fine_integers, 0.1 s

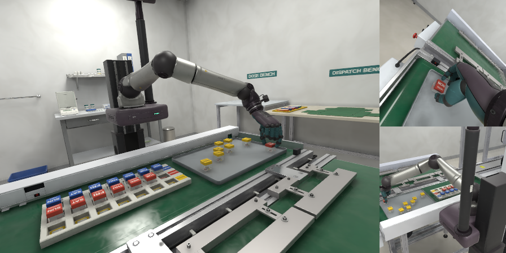R 654 335 39, 0 0 -100, 100 -6 0, 25, tips 15 19 124, 15 75 126, 7 43 74, -10 41 66, -21 39 60. Base. Camera 1067 -345 286, -80 56 -21, 59 81 -8
65450,33491,3881,22908,21466,-46,2523,1503,1892,12419,1468,7481,12560,668,4350,7365,-998,4075,6573,-2104,3896,5953,0,0,0

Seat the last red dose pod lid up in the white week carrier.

65419,33471,3851,22902,21465,-46,2326,1511,2131,12419,1466,7184,12559,662,4307,7371,-1005,4049,6514,-2158,3895,5983,-12,-1,1
